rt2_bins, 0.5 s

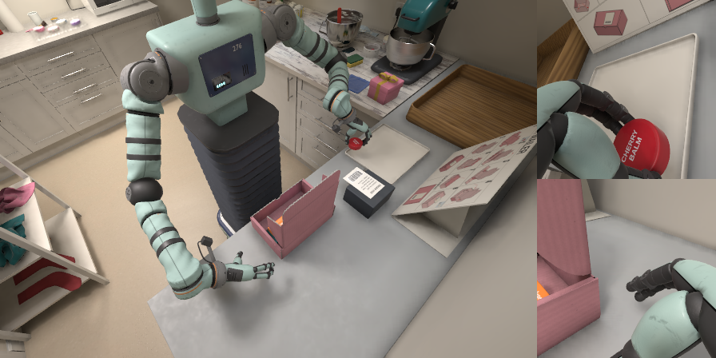R 478 -272 975, -28 63 -73, 90 44 3, 81, tips 13 -10 103, 18 89 104, 3 89 105. L 385 295 985, 0 0 -100, -71 -70 0, 46, tips 12 -9 104, 18 -68 105, 4 -67 105. Base. Camera 721 -366 1676, -50 35 -79, 65 76 -7

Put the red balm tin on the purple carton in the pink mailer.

0 128 128 128 128 128 128 0 128 128 128 128 128 128 128 128 128 126 31 137 128 127 62 158 128 128 128 128 128 128 128 128 128 128 128 128
